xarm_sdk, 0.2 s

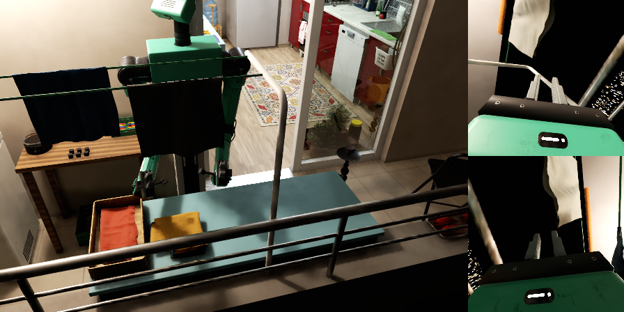R 519 -223 1132, 60 22 77, -78 -3 62, 24. L 518 70 1125, 64 -9 76, 75 -18 -64, 24. Base. Camera 1655 -185 2013, -79 21 -58, 25 97 1
right.set_servo_cartesian([519.3, -223.0, 1131.7, 38.9, 9.0, 99.5])
right.set_gripper_position(185)
left.set_servo_cartesian([517.5, 69.9, 1124.6, -40.0, -2.7, -101.1])
left.set_gripper_position(185)
base.move(0.0, 0.0, 0.0)

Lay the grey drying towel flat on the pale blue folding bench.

right.set_servo_cartesian([530.8, -224.7, 1148.5, 32.9, 7.6, 97.4])
left.set_servo_cartesian([530.4, 67.9, 1140.9, -34.4, -1.3, -99.0])
